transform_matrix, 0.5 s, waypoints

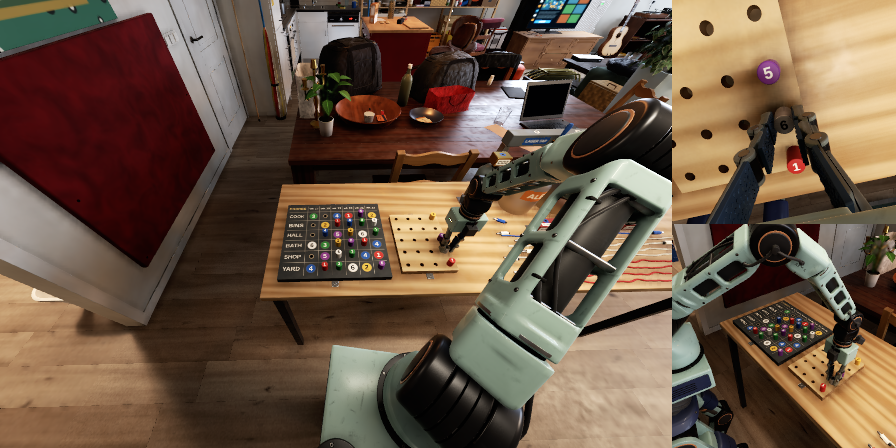R 507 -205 852, 0 -1 -100, 15 -99 0, 21. Base. Camera -4 144 1535, 64 8 -77, 12 -99 0
matrix: 0.989 0.149 -0.004 0.507 0.149 -0.989 -0.005 -0.205 -0.005 0.005 -1.000 0.852; gripper: 0.021
base: 0.000 0.000 0.000

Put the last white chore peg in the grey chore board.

matrix: 0.989 0.148 -0.004 0.507 0.148 -0.989 -0.005 -0.205 -0.004 0.005 -1.000 0.863; gripper: 0.012
